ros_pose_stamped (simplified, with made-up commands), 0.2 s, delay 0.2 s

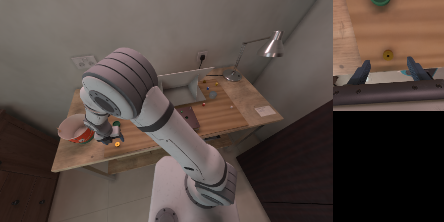R 234 469 890, 0 0 -100, 31 -95 0, 78. Base. Head 5 54. Camera -4 157 1543, 59 5 -81, 8 -100 0
pose: {position: {x: 0.2343, y: 0.4693, z: 0.8900}, orientation: {x: 0.988, y: 0.155, z: 0.000, w: 0.000}}
gripper: {position: 0.0775}
base: {forward: 0.0000, left: 0.0000, turn_left: 0.000}
head: {pan: 0.083, tilt: 0.943}

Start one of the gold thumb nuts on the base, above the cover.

pose: {position: {x: 0.2330, y: 0.4712, z: 0.8898}, orientation: {x: 0.988, y: 0.154, z: -0.001, w: -0.002}}
base: {forward: -0.0002, left: 0.0000, turn_left: 0.000}
head: {pan: 0.082, tilt: 0.943}
